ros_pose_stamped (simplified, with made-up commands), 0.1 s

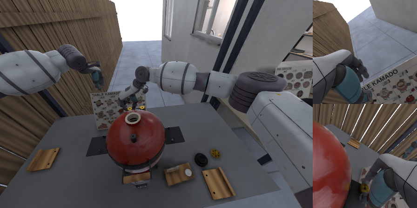R 631 283 266, 1 1 -100, -26 96 1, 10, tips 17 37 152, 25 78 155, 9 55 79. L 721 521 352, 0 0 -100, -93 -37 0, 34, tips 22 -31 153, 34 -85 154, 9 -85 154. Base. Head 12 41. Camera 189 17 730, 74 15 -66, 20 -98 0
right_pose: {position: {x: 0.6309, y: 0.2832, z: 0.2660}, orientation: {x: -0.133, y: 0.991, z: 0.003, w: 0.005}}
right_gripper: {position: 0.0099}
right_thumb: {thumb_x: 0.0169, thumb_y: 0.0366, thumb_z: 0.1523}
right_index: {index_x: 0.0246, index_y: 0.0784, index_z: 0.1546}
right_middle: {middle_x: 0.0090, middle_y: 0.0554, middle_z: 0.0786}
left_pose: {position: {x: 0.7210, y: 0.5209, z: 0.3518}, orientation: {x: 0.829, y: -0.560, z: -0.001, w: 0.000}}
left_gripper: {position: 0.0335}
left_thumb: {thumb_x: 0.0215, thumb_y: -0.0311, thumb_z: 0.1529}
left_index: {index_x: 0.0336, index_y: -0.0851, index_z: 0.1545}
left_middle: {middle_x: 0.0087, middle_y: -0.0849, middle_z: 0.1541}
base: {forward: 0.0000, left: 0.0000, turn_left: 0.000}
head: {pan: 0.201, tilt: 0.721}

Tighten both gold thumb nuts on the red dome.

right_pose: {position: {x: 0.6309, y: 0.2828, z: 0.2668}, orientation: {x: -0.130, y: 0.991, z: 0.002, w: 0.006}}
right_gripper: {position: 0.0000}
right_thumb: {thumb_x: 0.0329, thumb_y: 0.0816, thumb_z: 0.1323}
right_index: {index_x: 0.0326, index_y: 0.0364, index_z: 0.1336}
right_middle: {middle_x: 0.0090, middle_y: 0.0554, middle_z: 0.0785}
left_pose: {position: {x: 0.7209, y: 0.5207, z: 0.3519}, orientation: {x: 0.829, y: -0.560, z: -0.001, w: 0.000}}
left_gripper: {position: 0.0332}
left_thumb: {thumb_x: 0.0216, thumb_y: -0.0310, thumb_z: 0.1529}
left_index: {index_x: 0.0335, index_y: -0.0851, index_z: 0.1544}
left_middle: {middle_x: 0.0088, middle_y: -0.0848, middle_z: 0.1542}
base: {forward: 0.0001, left: 0.0001, turn_left: 0.000}
head: {pan: 0.199, tilt: 0.721}
